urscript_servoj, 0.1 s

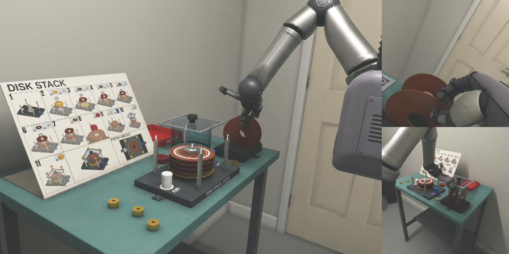R joints 146 15 20 124 90 77 -2, 449 -243 130, 36 -26 -90, -11 -96 24, 16, tips 12 25 105, 20 53 105, 6 53 105, -8 34 55. Torso joints 767. Base. Camera 48 738 388, 52 -81 -27, -84 -55 5
servoj([2.5406, 0.2663, 0.3474, 2.1599, 1.5760, 1.3489, -0.0417])
rq_move(206)
set_thumb([0.012, 0.025, 0.105])
set_index([0.020, 0.053, 0.105])
set_middle([0.006, 0.053, 0.105])
set_ring([-0.008, 0.034, 0.055])
set_torso([0.767])
set_base([0.000, 0.000, 0.0000])

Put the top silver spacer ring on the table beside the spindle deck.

servoj([2.5926, 0.2732, 0.3669, 2.1841, 1.6092, 1.3704, -0.0669])
rq_move(207)
set_middle([0.007, 0.054, 0.105])
